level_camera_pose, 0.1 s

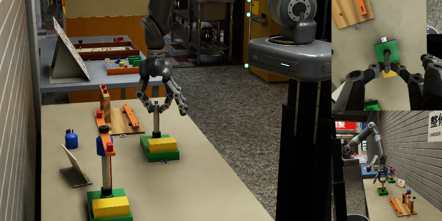R -36 562 1778, 0 100 -1, 100 0 -10, 11, tips 0 -18 175, 30 98 175, 0 16 177, -30 95 176. Base. Camera 714, 0 31 95, 100 1 0
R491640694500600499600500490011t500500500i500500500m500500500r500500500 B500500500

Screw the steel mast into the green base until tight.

R491640695500600499600500490000t500527486m500463478r500500499 B500500499
